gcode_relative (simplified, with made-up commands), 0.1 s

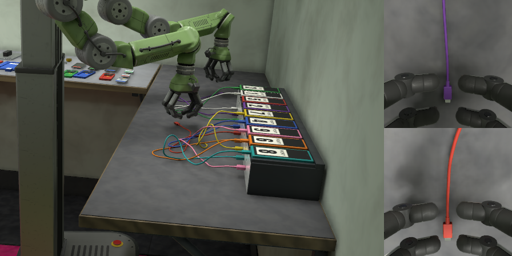R 339 -71 36, 0 0 -100, -93 -37 0, 15, tips 18 -16 130, 18 16 131, -18 16 131, -18 -15 130. L 534 380 61, 0 0 -100, -63 78 0, 16, tips 18 16 130, 18 -16 131, -18 -16 131, -18 16 131. Base. Camera 144 -1638 523, 14 94 -31, 99 -12 8

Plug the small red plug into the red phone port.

T1 G91 G1 X-0.3 Y-0.3 Z-3.2 A0.0 B0.0 C0.0 S15.8
